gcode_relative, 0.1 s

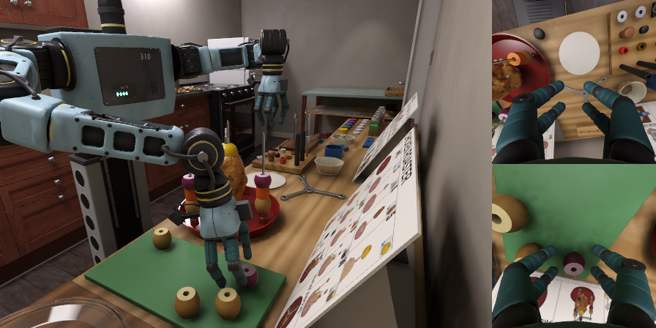R 581 -151 848, 19 9 -98, -48 88 -1, 51, tips 18 -33 131, 19 34 131, -19 34 131, -19 -33 131. L 397 267 1021, 0 0 -100, 7 100 0, 27, tips 18 21 131, 19 -22 131, -19 -21 131, -19 21 131. Base. Camera 856 -477 1197, -57 75 -34, 80 60 -2

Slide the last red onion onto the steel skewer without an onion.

T1 G91 G1 X0.0 Y0.1 Z-1.2
T2 G91 G1 X0.0 Y0.0 Z0.0 A0.0 B0.0 C0.0 S26.4
